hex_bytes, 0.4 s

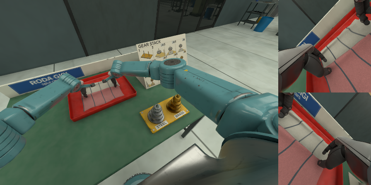R -179 491 539, -3 100 4, -48 -5 87, 14, tips 15 26 125, 16 67 125, 7 43 74. L -349 491 442, -2 100 4, 48 5 -87, 14, tips 15 -27 124, 15 -68 125, 7 -43 74. Base. Camera 523, 0 73 68, 100 0 0

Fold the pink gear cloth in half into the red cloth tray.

8028E86FE800800800DA28008008008008008008008008007F87186F2800800800D96800800800800800800800800800800800800
